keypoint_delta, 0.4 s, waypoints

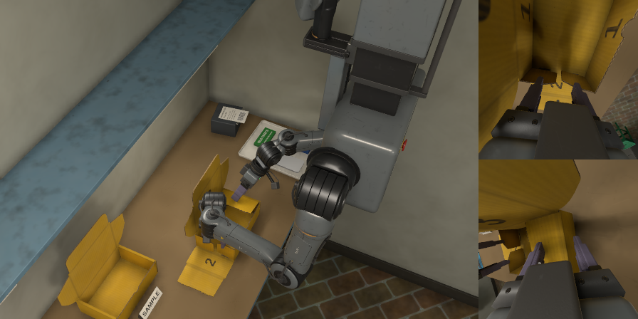R 25 1515 1201, -50 84 -19, 38 41 83, 60. L -59 1521 1001, -1 100 0, 91 1 -42, 58. Base. Camera 1603, 1 74 67, 100 -2 0

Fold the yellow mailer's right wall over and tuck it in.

R500500498499500497503502505 L502505499505500497496500500 B500500500
